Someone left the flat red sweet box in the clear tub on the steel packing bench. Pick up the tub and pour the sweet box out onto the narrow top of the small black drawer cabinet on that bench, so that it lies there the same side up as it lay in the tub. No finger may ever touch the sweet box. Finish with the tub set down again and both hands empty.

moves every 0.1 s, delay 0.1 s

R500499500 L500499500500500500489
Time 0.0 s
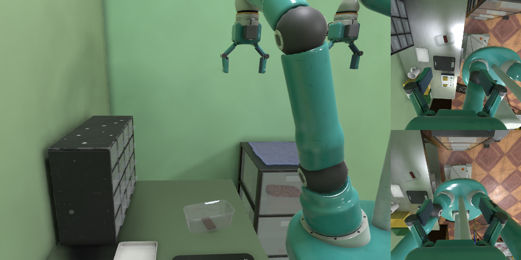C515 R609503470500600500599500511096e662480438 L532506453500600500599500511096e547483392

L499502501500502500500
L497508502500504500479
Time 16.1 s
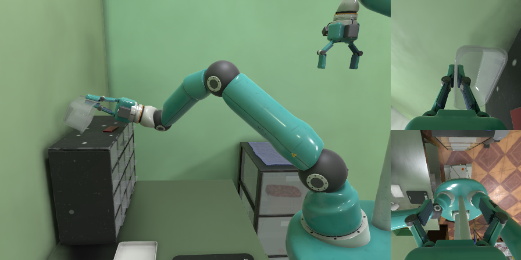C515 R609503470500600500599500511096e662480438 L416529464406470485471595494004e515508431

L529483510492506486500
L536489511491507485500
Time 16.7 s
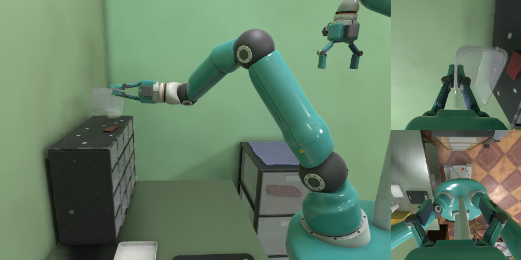C515 R609503470500600500599500511096e662480438 L436522470400499503498598478004e533489418

L541509508491507484500
L540511506491507484500
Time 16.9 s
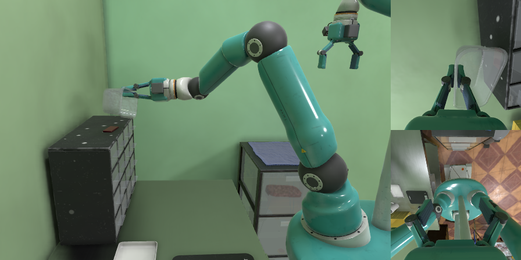C515 R609503470500600500599500511096e662480438 L445524472401510508507596472004e538486414

L541513505491507484500
L541516504491507485500
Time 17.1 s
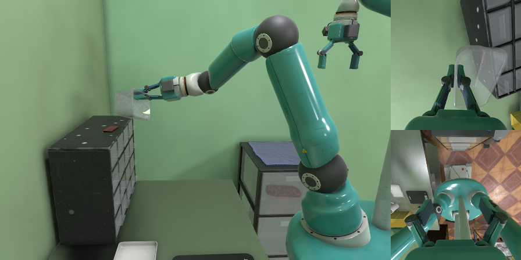C515 R609503470500600500599500511096e662480438 L453527474403522512517592465004e542484409

L541518503491508485500
L541520501491508484500
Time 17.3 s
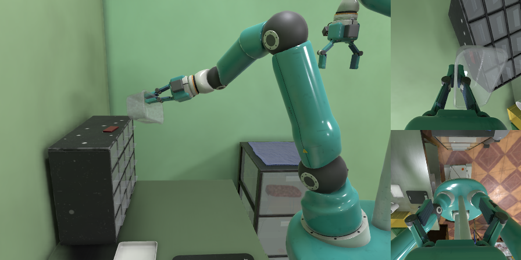C515 R609503470500600500599500511096e662480438 L463530474407534515525587457004e545482405

L540522500491507484500
L539525498491507484500
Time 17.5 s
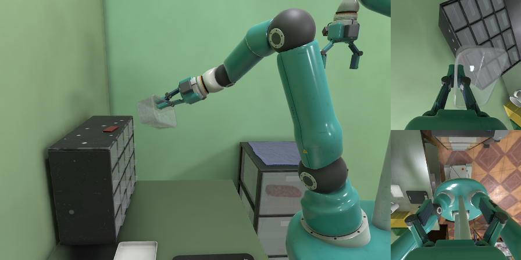C515 R609503470500600500599500511096e662480438 L472534475413545518531581450004e547482402

L538528496491507484500
L536530494491507484500
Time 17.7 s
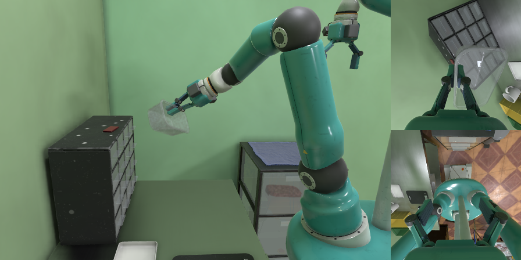C515 R609503470500600500599500511096e662480438 L480540474419556519537573443004e548482399

L534533492491507484500
L531536491491507484500
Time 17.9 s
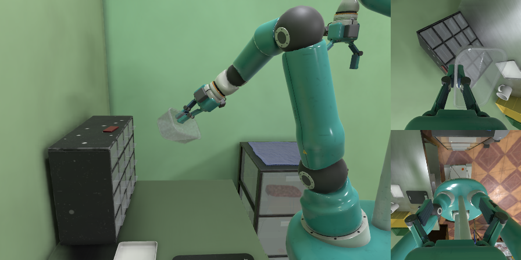C515 R609503470500600500599500511096e662480438 L488546473427566519542565436004e549481397

L528539490491507484500
L524541489491507484500
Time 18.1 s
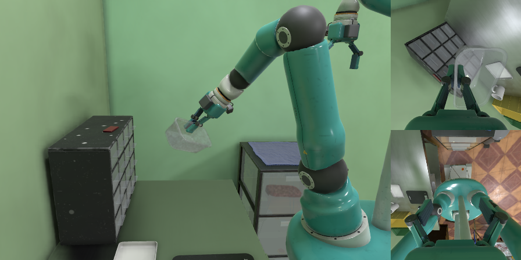C515 R609503470500600500599500511096e662480438 L495554471436575518545555430004e549481397

L521542489491507484500
L517543489490507485500
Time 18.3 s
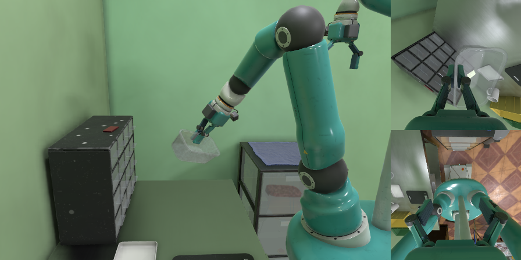C515 R609503470500600500599500511096e662480438 L500564469447583516547545424004e548481398

L515544490491507485500
L512544491491507485500
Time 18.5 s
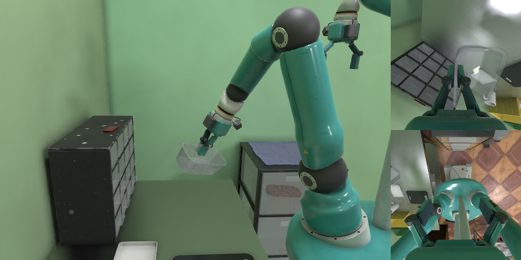C515 R609503470500600500599500511096e662480438 L504573466457590512547534419004e547482402

L511544491491507485500
L509545491491507485500
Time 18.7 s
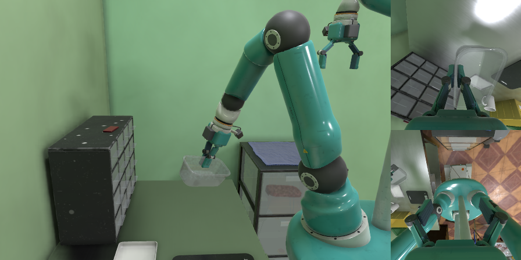C515 R609503470500600500599500511096e662480438 L507583464468595508546523414004e544483407

L508544492491508485500
L507542494492508485500
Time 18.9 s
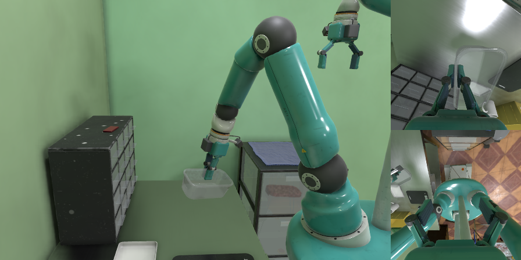C515 R609503470500600500599500511096e662480438 L509594462480598503543511411004e539485413

L506538495492507485500
L505533496493506488500
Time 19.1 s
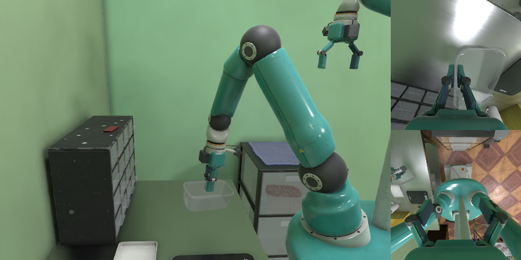C515 R609503470500600500599500511096e662480438 L511603461491600497539501408004e533490420

L504528497495504492500
L502521498497502496500
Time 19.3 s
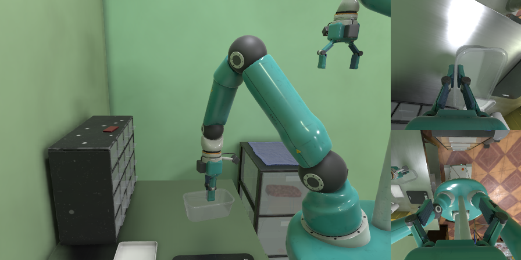C515 R609503470500600500599500511096e662480438 L512611460501600492534492406004e527495426

L501515499
L500509499
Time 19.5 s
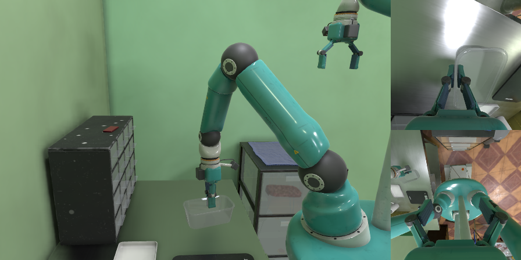C515 R609503470500600500599500511096e662480438 L512617460505599489532488406004e524498430

L500505499
hold
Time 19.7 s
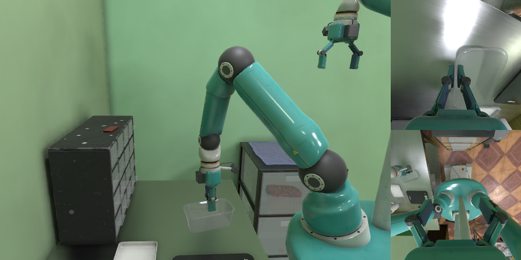C515 R609503470500600500599500511096e662480438 L512619460505599489532488406004e523500431

hold
hold
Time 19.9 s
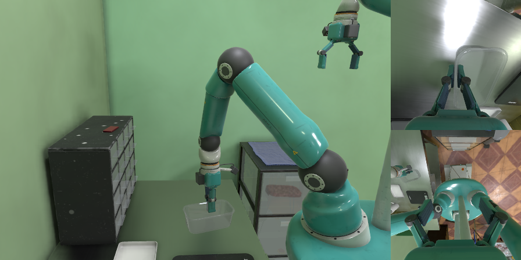C515 R609503470500600500599500511096e662480438 L512620460504599489532488406004e523500431

L500499500500500500525
hold
hold
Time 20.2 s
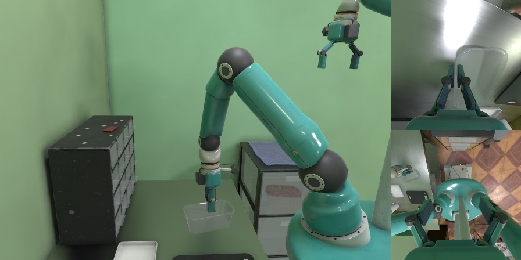C515 R609503470500600500599500511096e662480438 L512620460504599489532488406006e523500431

hold
hold
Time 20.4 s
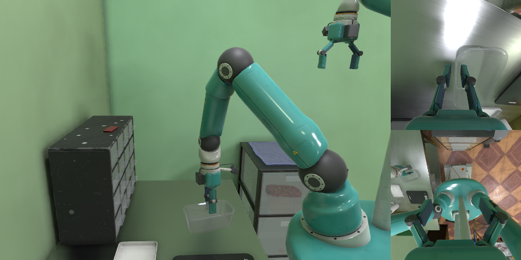C515 R609503470500600500599500511096e662480438 L512620460504599489532488406027e523500431

hold
L500492500
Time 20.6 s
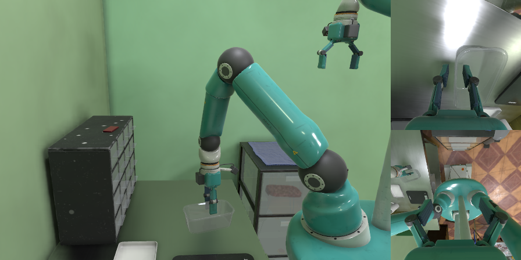C515 R609503470500600500599500511096e662480438 L512620460504599489532488406031e523500431

L499481502
L499468503500500500527
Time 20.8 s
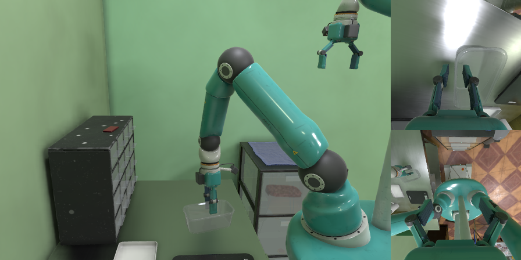C515 R609503470500600500599500511096e662480438 L512619460505599489532488406031e523500431

L498456504
L498451505500500500540
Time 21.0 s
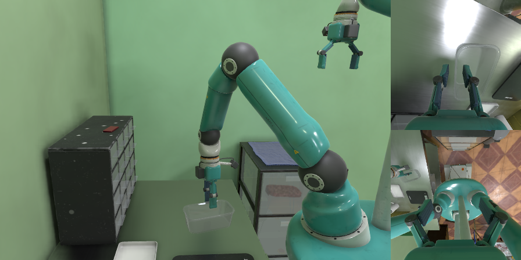C515 R609503470500600500599500511096e662480438 L512613461504599489532488406031e526496428

L498451505500500500540
L498460504500500500540
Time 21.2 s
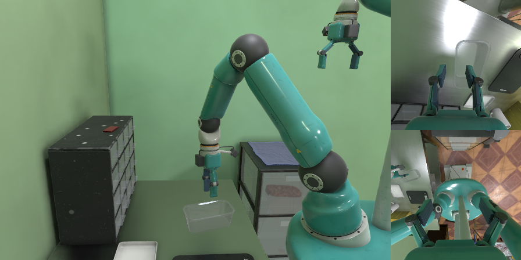C515 R609503470500600500599500511096e662480438 L511602462504599489532489406050e531492423

L499472503500500499533
L500484501
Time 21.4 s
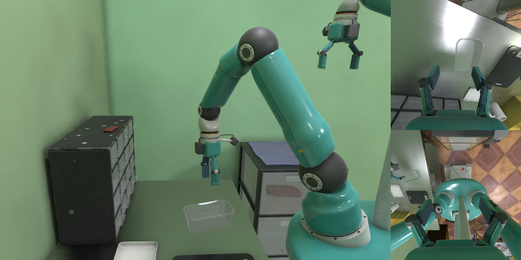C515 R609503470500600500599500511096e662480438 L511593463504599489532489406077e534489420

L500493500
hold
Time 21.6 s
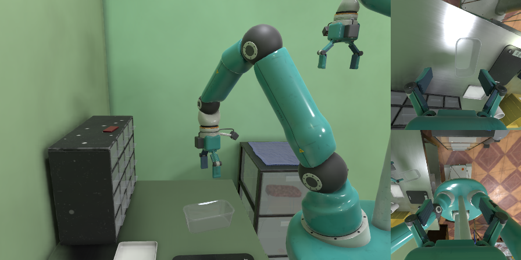C515 R609503470500600500599500511096e662480438 L511589463505599489532488406096e535488418

hold
hold
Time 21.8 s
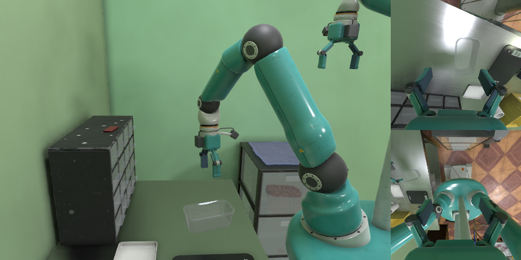C515 R609503470500600500599500511096e662480438 L511589463505599489532488406096e535488418

hold
hold
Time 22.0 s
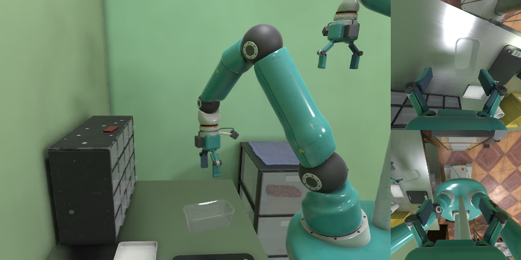C515 R609503470500600500599500511096e662480438 L511589463505599489532488406096e535488418

hold
hold
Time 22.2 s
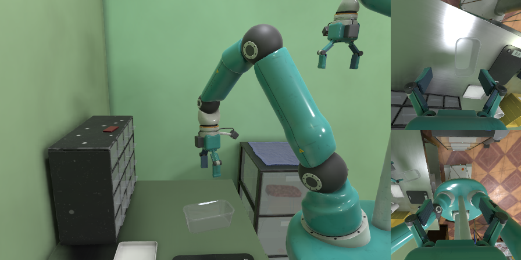C515 R609503470500600500599500511096e662480438 L511589463505599489532488406096e535488418

hold
hold
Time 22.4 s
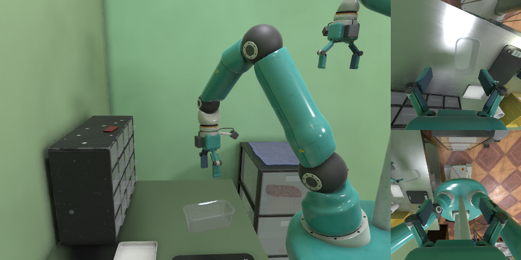C515 R609503470500600500599500511096e662480438 L511589463505599489532488406096e535488418

done
